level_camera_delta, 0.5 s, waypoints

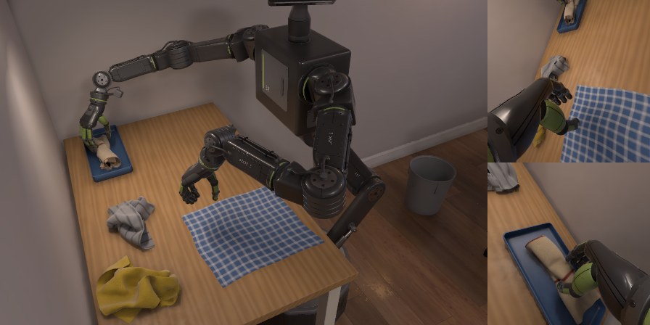R -561 820 1245, 11 99 2, -58 7 -81, 47, tips 15 16 124, 21 78 126, 4 77 125, -13 78 121, -28 80 109. L -138 766 858, 16 98 -6, 93 -17 -32, 44, tips 15 -17 124, 21 -77 126, 4 -76 125, -13 -77 121, -27 -79 109. Base. Camera 1672, -2 60 80, 100 4 0

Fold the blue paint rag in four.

R546442472500507509500t500499500i500499500m500500500r500499500l500500500 L500500500500500500501t500500500i500500500m500500500l500500500 B500500500
